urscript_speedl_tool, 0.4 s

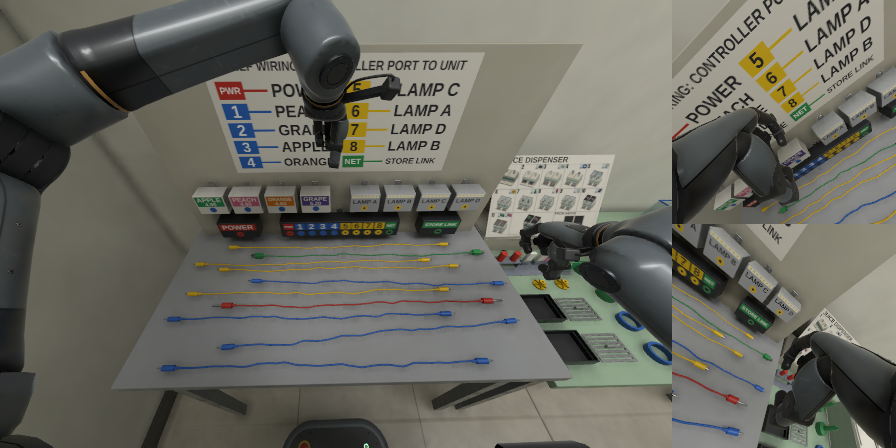R 436 400 295, 11 99 2, 13 -3 99, 18, tips 17 21 107, 26 68 109, 6 43 75, -13 40 66. L -2 231 433, 0 100 0, 3 0 -100, 18, tips 17 -21 107, 26 -67 109, 6 -44 75, -13 -41 66. Base. Camera 616, 0 70 71, 100 0 0

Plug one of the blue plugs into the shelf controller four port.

speedl(in_tool([-0.035, -0.037, 0.160, -0.12, -0.43, 0.16]), a=5) # right
rq_move(213) # right
set_thumb([-0.001, 0.004, -0.003]) # right
set_index([-0.001, -0.003, -0.001]) # right
set_middle([0.000, -0.001, -0.003]) # right
set_ring([0.000, 0.000, 0.000]) # right
speedl(in_tool([0.000, 0.000, 0.000, 0.00, 0.00, 0.00]), a=5) # left
rq_move(213) # left
set_thumb([-0.001, -0.004, -0.003]) # left
set_index([-0.001, 0.001, -0.002]) # left
set_middle([0.000, 0.000, -0.004]) # left
set_ring([-0.001, -0.001, -0.003]) # left
set_base([0.000, 0.000, 0.000])
